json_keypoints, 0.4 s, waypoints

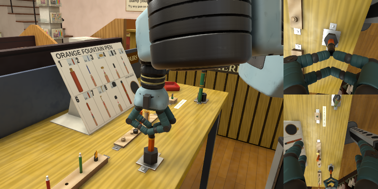R 250 -298 330, 0 0 -100, -97 26 0, 112, tips 19 -66 131, 19 66 131, -19 66 131, -19 -66 131. L 361 113 101, 0 0 -100, -99 17 0, 4, tips 19 11 109, 19 -9 109, -19 -5 108, -19 5 108. Base. Camera 305 626 397, 15 -93 -34, -98 -17 4
{"right": {"points": [249.8, -298.4, 450.0, 313.3, -315.5, 330.0, 186.1, -281.5, 330.0], "thumb": [18.6, -65.9, 131.1], "index": [18.6, 65.7, 131.2], "middle": [-18.6, 65.7, 131.2], "ring": [-18.6, -65.7, 131.2]}, "left": {"points": [361.0, 112.8, 221.2, 349.1, 114.5, 101.2, 372.7, 110.5, 101.2], "thumb": [18.6, 11.2, 108.8], "index": [18.6, -8.9, 109.2], "middle": [-18.6, -5.0, 108.0], "ring": [-18.6, 4.8, 108.2]}, "base": [0.0, 0.0, 0.000]}

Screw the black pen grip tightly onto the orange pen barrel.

{"right": {"points": [250.2, -298.5, 449.8, 313.8, -315.6, 329.7, 186.6, -281.6, 329.8], "thumb": [18.6, -65.8, 131.2]}, "left": {"points": [360.6, 112.4, 219.9, 296.4, 123.3, 100.1, 424.2, 101.4, 99.8], "thumb": [18.6, 64.7, 130.9], "index": [18.6, -61.3, 132.0], "middle": [-18.6, -61.6, 132.0], "ring": [-18.6, 61.4, 131.9]}, "base": [-0.1, 0.1, 0.000]}
